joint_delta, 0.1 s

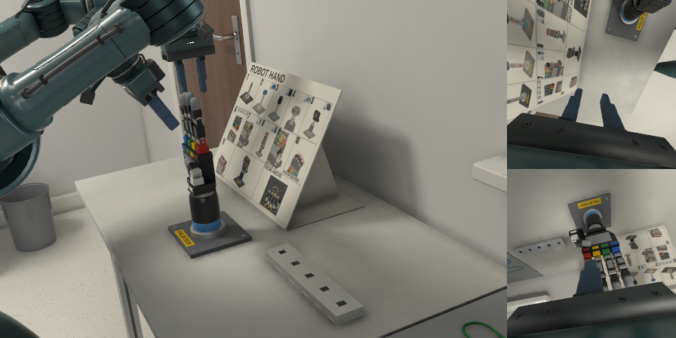R joints 122 30 -102 127 -94 84 -75, 403 -86 260, 49 -7 -87, 16 99 1, 0. L joints 110 20 -105 63 -70 91 -59, 573 136 254, 0 0 -100, -99 17 0, 34. Torso joints 316. Base. Camera -57 -1090 567, 50 79 -36, 82 -56 -10

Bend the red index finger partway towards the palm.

R532525533448554527418500
